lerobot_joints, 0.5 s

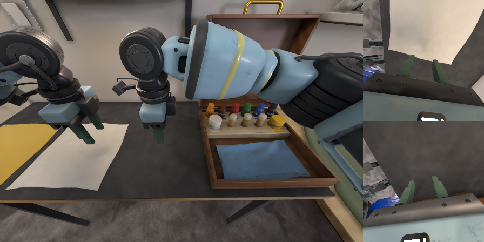R joints 135 3 -84 87 100 -98 -5, 465 58 93, 1 0 -100, 100 0 1, 45. L joints 144 54 -95 114 -74 96 -29, 463 254 93, 0 0 -100, 100 2 0, 46. Torso joints 304. Base. Head 0 43. Camera 228 0 360, 73 0 -68, 0 -100 0
{"right_j1.pos": 134.8, "right_j2.pos": 3.2, "right_j3.pos": -83.6, "right_j4.pos": 86.9, "right_j5.pos": 100.2, "right_j6.pos": -97.7, "right_j7.pos": -5.3, "right_grip.pos": 41, "left_j1.pos": 144.2, "left_j2.pos": 54.3, "left_j3.pos": -94.9, "left_j4.pos": 114.0, "left_j5.pos": -74.1, "left_j6.pos": 95.7, "left_j7.pos": -28.8, "left_grip.pos": 42, "t1.pos": 303.9, "forward.pos": 0.0, "left.pos": 0.0, "turn_left.pos": 0.0, "pan.pos": -0.1, "tilt.pos": 43.1}

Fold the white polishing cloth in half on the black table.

{"right_j1.pos": 134.8, "right_j2.pos": 3.2, "right_j3.pos": -83.6, "right_j4.pos": 87.0, "right_j5.pos": 100.2, "right_j6.pos": -97.7, "right_j7.pos": -5.3, "right_grip.pos": 41, "left_j1.pos": 144.2, "left_j2.pos": 54.2, "left_j3.pos": -94.9, "left_j4.pos": 114.0, "left_j5.pos": -74.1, "left_j6.pos": 95.7, "left_j7.pos": -28.8, "left_grip.pos": 42, "t1.pos": 303.9, "forward.pos": -0.1, "left.pos": 80.8, "turn_left.pos": 0.1, "pan.pos": -0.1, "tilt.pos": 43.0}
